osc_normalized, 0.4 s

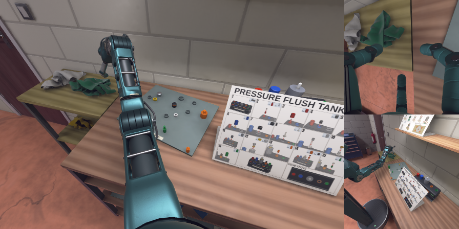R 770 275 226, 46 32 -83, -67 -48 -56, 74, tips 0 -46 152, 39 23 153, -40 23 152. Base. Camera 111 0 569, 71 0 -70, 0 -100 0

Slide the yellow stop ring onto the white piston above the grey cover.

[0.022, -0.413, -0.353, 0.001, -0.004, -0.131, -0.01, 0.000, 0.000, 0.000, 0.000, 0.000, 0.000, 0.000, 0.000, 0.000, 0.000, 0.000, 0.000]
